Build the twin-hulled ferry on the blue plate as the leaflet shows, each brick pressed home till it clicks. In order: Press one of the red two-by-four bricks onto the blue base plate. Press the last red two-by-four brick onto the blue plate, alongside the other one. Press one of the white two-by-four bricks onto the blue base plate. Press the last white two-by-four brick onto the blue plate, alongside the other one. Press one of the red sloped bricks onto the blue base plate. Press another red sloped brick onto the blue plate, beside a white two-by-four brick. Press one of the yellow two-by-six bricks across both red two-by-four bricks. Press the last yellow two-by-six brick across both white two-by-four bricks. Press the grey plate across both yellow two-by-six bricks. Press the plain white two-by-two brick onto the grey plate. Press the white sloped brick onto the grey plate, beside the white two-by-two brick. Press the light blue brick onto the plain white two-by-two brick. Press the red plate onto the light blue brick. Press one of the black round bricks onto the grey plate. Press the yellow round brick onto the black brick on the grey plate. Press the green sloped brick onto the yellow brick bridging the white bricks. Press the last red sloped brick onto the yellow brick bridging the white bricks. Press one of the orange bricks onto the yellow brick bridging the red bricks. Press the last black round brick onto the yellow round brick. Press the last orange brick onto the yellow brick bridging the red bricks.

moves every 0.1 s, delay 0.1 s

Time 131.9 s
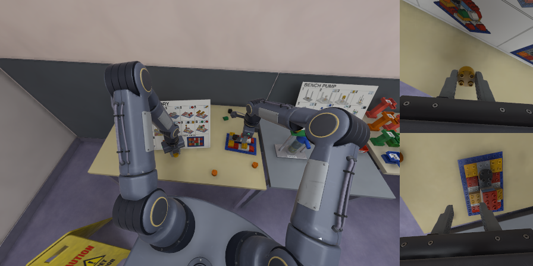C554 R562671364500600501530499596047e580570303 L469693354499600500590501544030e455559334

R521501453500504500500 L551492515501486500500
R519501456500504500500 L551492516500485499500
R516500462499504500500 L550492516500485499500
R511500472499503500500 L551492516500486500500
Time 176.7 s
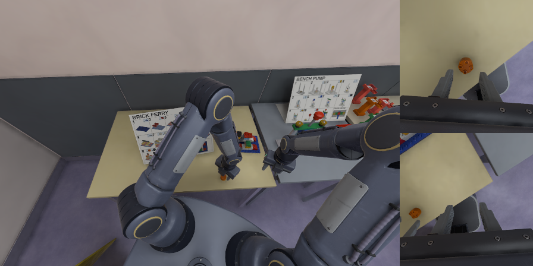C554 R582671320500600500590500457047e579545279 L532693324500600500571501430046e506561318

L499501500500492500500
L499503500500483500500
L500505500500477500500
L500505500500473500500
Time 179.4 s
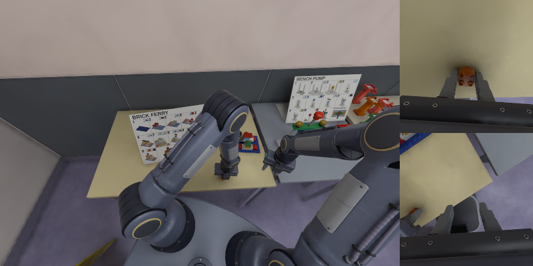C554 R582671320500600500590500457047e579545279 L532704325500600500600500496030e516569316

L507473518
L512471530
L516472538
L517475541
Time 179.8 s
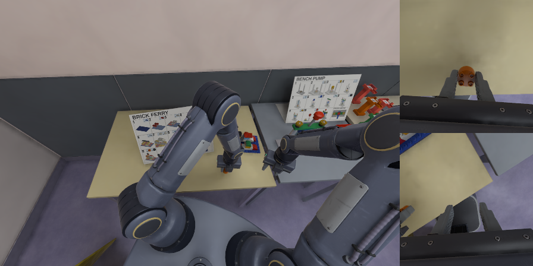C554 R582671320500600500590500457047e579545279 L536693333500600500600500496030e509562317

L518476542500501500500
L518476542
L518477542
L518477542
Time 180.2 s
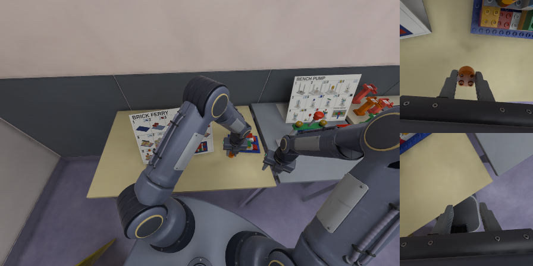C554 R582671320500600500590500457047e579545279 L544683351500600499600500495030e504563322

L516480539
L514484534
L511492525
L506499515
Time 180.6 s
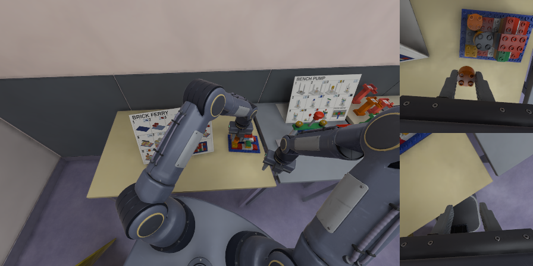C554 R582671320500600500590500457047e579545279 L551674368500600499600500495030e503568327

L502501506
hold
hold
hold
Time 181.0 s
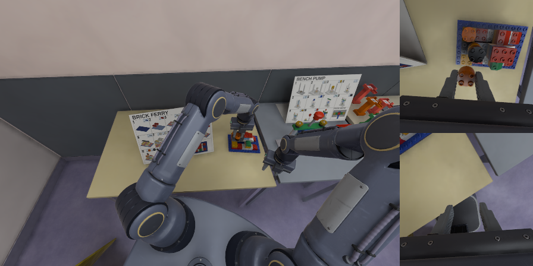C554 R582671320500600500590500457047e579545279 L553674373500600500600500495030e504572329

L499507500
L499515500500501500500
L499519500
L500518499
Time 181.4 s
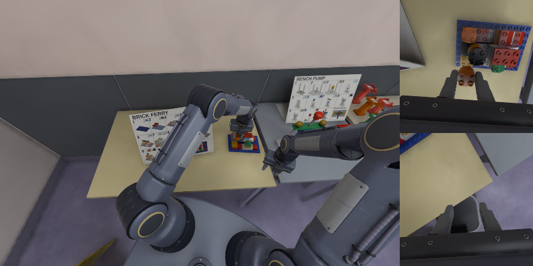C554 R582671320500600500590500457047e579545279 L553678373500600499600500494030e505574329

L500518499501500499500
L499518499
L499517499
L499516499
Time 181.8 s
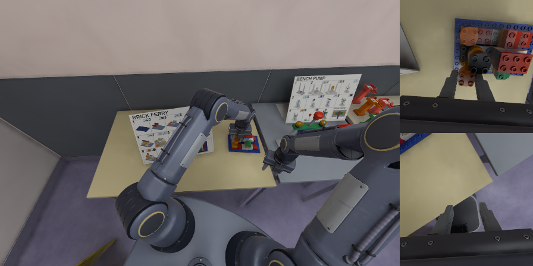C554 R582671320500600500590500457047e579545279 L553687373500600500600500494030e507578331

L500511500
L499505501
L499501501
L499500500
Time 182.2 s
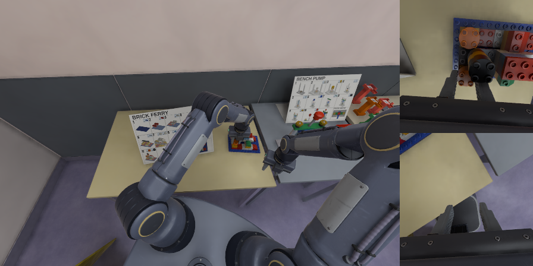C554 R582671320500600500590500457047e579545279 L553691373500600500600500494030e508582332

L499501499
L499502499
L499502499
L499503499
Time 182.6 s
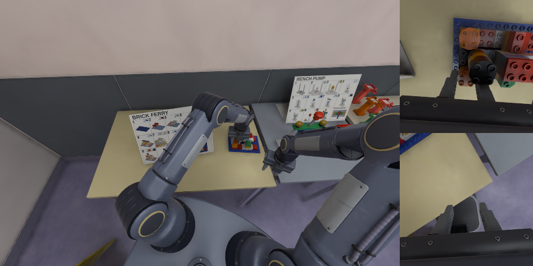C554 R582671320500600500590500457047e579545279 L553692373500600500600500494030e508583332

L499505499
L499508499
L499511499
L499510499
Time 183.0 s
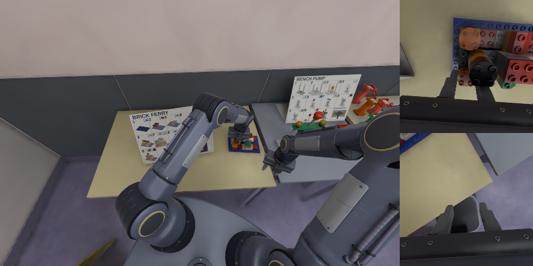C554 R582671320500600500590500457047e579545280 L553693374500600500600500494030e508584333

L499510499
hold
hold
L499505499e498504503
L499501499500500500511
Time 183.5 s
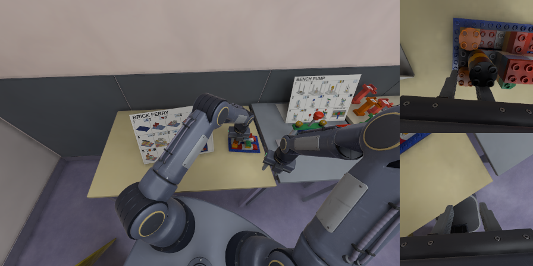C554 R583671321500600500590500457047e579545280 L553693374500600500600500494030e509584333

L499500499
hold
hold
hold
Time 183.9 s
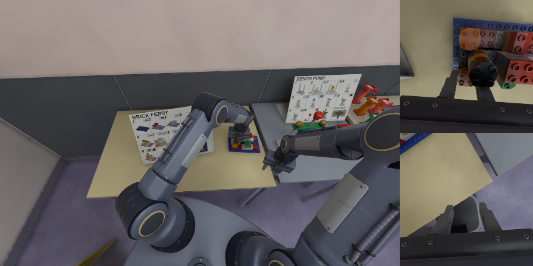C554 R582671320500600500590500457047e579545279 L553693373500600500600500494030e508583333

hold
R499499499500500500534 L499497499
L498489499
L496480498
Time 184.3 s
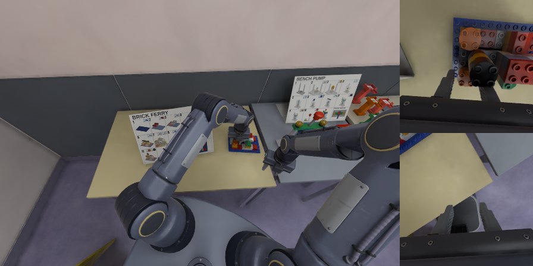C554 R582671320500600500590500457047e579545279 L553693373500600500600500494041e508583333

L487472496
L476469495500500500539
L464477493
L456488491
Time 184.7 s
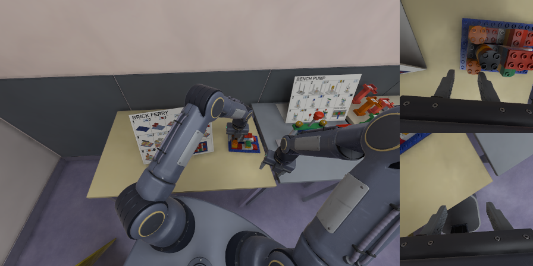C554 R582671320500600500590500457078e579545279 L547682372500600500600500494041e502573331

L453496490
L452500489
L451502489
L452502489
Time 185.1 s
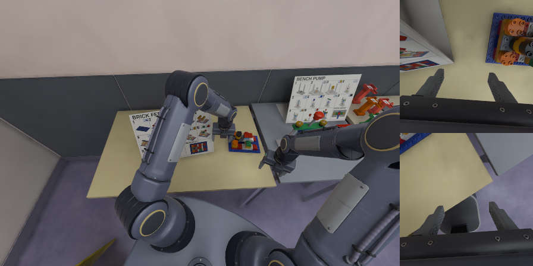C554 R582671320500600500590500457081e579545279 L527679368501600500600499494080e490562330

L455501490
L463501492
L474501494
L483500496
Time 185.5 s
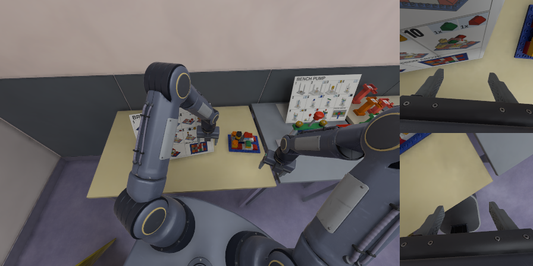C554 R582671320500600500590500457081e579545279 L509680364501600500600499494080e480557329

L492500497
L497500498
hold
hold
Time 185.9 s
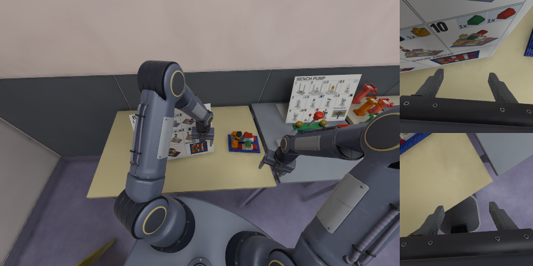C554 R582671320500600500590500457081e579545279 L504680363500600500600500494080e477556329

hold
hold
hold
hold
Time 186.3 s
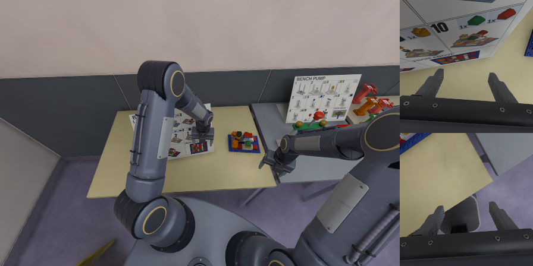C554 R582671320500600500590500457081e579545279 L504680363500600500600500494080e477556329

hold
L500499499
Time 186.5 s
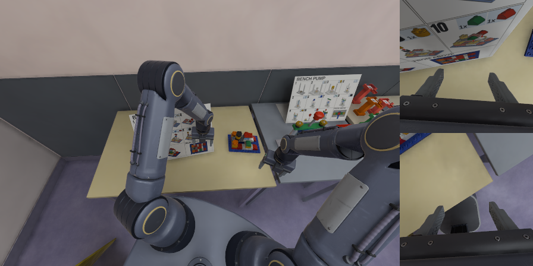C554 R582671320500600500590500457081e579545279 L504680363500600500600500494080e477556329

done
